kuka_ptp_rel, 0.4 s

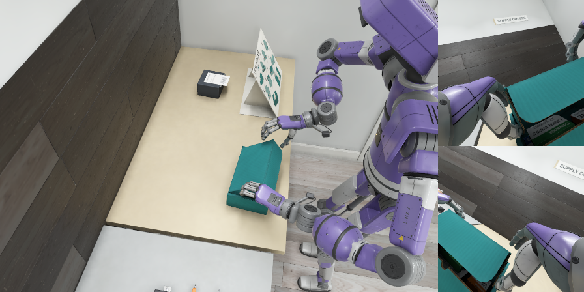R joints 59 48 -101 132 -30 -74 102, 373 -59 157, 48 21 -85, 85 12 51, 73, tips 17 1 124, 21 89 126, 4 89 125, -13 89 122. L joints 12 56 -44 109 -76 -20 135, 424 163 112, 55 -42 -72, -75 13 -65, 51, tips 15 -14 124, 21 -82 126, 4 -79 125, -13 -80 122. Torso joints 524. Base. Camera 443 848 1147, 10 -64 -76, -99 -17 1

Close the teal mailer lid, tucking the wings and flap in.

R: PTP_REL {A1 3.23, A2 -14.23, A3 2.33, A4 -3.33, A5 13.89, A6 -9.67, A7 -11.66}
R: GRIP(70.0)
R: SET_thumb({thumb_x -0.5, thumb_y 1.5, thumb_z -0.2})
L: PTP_REL {A1 -0.05, A2 -0.03, A3 -0.18, A4 0.14, A5 0.38, A6 -0.17, A7 -0.49}
L: GRIP(50.0)
L: SET_index({index_x 0.6, index_y 1.5, index_z -0.8})
